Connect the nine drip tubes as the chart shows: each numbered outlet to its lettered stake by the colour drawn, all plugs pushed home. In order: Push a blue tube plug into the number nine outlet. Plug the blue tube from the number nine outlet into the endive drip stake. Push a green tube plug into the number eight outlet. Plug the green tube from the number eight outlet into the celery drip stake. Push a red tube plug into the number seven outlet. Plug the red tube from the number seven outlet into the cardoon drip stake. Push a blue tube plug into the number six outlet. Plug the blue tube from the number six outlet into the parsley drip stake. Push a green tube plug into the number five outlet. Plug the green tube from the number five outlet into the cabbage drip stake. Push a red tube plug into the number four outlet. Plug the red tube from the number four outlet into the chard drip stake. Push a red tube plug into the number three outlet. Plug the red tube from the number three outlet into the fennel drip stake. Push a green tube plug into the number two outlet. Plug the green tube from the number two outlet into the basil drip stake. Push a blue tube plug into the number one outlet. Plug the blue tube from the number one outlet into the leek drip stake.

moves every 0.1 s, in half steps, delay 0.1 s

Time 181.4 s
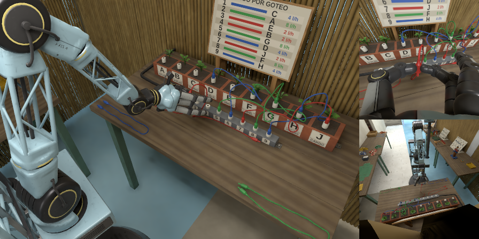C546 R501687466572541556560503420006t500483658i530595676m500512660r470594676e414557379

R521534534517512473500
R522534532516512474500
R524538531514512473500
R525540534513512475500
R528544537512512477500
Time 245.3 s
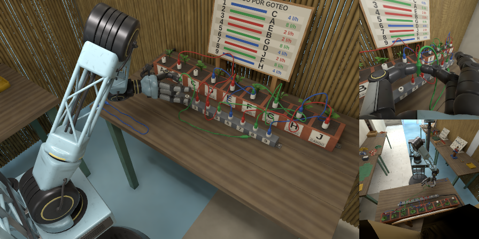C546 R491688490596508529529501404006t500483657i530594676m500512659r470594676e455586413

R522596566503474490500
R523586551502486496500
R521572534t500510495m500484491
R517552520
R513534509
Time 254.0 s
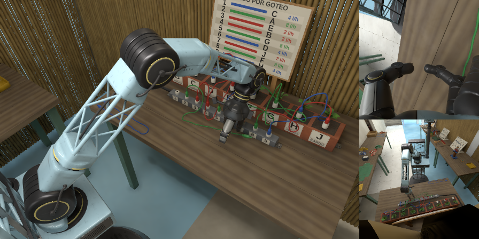C546 R533716428467588466535545582023t500476658i530625657m500522660r470622659e477593393

R519518512
R516524513
R508522506
R503518504
R501516503r500502498
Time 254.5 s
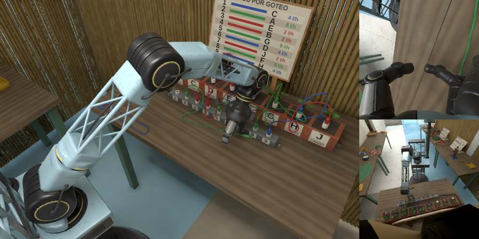C546 R536721430467588466535545582023t500476658i530625657m500522660r470621660e480598396

R499510502r500503497
R498502499
R497500494r500504496
R491502486r500505495
R482500475
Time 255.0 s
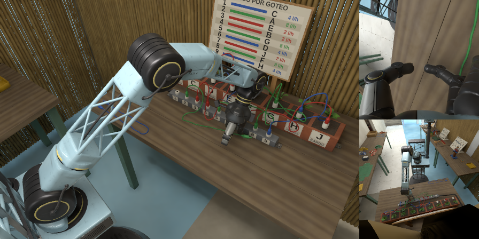C546 R536722430467588466535545582023t500476658i530625657m500522660r470621660e480598396

R474500464r500506495
R470500455r500506494
R467500451r500506494
R465498450r500505494
R464498447r500505494
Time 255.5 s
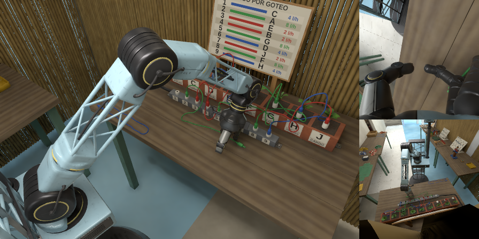C546 R528722420467588466535544582023t500476658i530625657m500522660r470624657e476591391

R466500448r500503497
R467500451r500501499
R474500464
R483496473r500498502
R491488486500500500500r500498501
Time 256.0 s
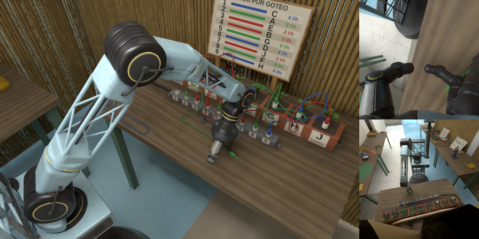C546 R520722408467588466535544582023t500476658i530625657m500522660r470623658e471584385

R500476496504502497500r500503497
R511462506512506490500r500503497
R520456513521510482500
R534460522526514475500
R547472531528514472500
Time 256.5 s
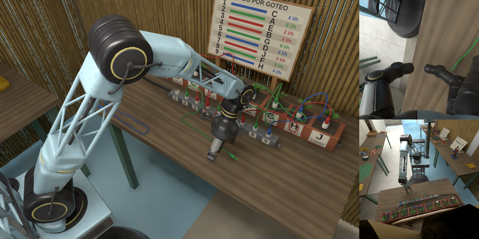C546 R524713410476595480545529584023t500476658i530625657m500522660r470624657e462576377

R562490542529514470500
R571506546530516468500
R564520542529516470500
R549526532526516473500
R530526520519514476500
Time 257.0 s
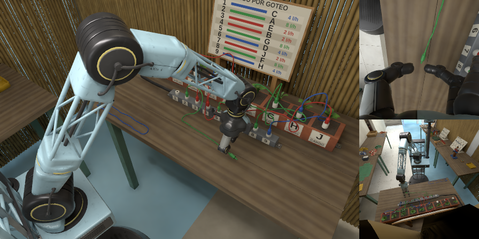C546 R540716420500600505560496580023t500476658i530625657m500522660r470624657e461574373

R519524512516512482500
R510520507512508486500
R505516503507506490500
R499510502
R500504500
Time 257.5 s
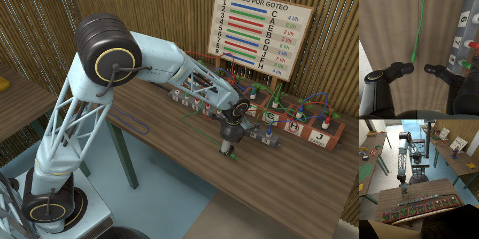C546 R543720423511599513564483575023t500476658i530625657m500522660r470624657e460573373

hold
hold
hold
hold
hold
